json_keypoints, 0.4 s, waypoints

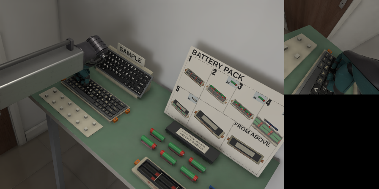R 807 138 2, -1 -17 -99, 5 98 -17, 4, tips 18 31 104, 18 63 103, 6 36 86, -8 31 78, -18 32 70. Base. Camera 216 -597 811, 61 42 -67, 66 -75 12
{"arm": {"points": [808.7, 158.4, 120.7, 806.6, 126.6, 4.4, 807.8, 149.9, 0.4], "thumb": [18.0, 31.2, 103.7], "index": [18.5, 63.3, 103.2], "middle": [6.2, 36.4, 86.1], "ring": [-8.5, 31.1, 78.3], "little": [-18.0, 32.0, 69.8]}, "base": [0.0, 0.0, 0.000]}

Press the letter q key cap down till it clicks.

{"arm": {"points": [808.9, 158.0, 135.0, 806.4, 118.9, 20.0, 808.3, 156.1, 13.5], "thumb": [16.9, 22.0, 105.6], "index": [15.7, 77.0, 106.2], "middle": [6.1, 36.6, 86.4], "ring": [-8.5, 31.0, 78.0], "little": [-17.7, 32.2, 70.3]}, "base": [-0.1, 0.0, 0.000]}
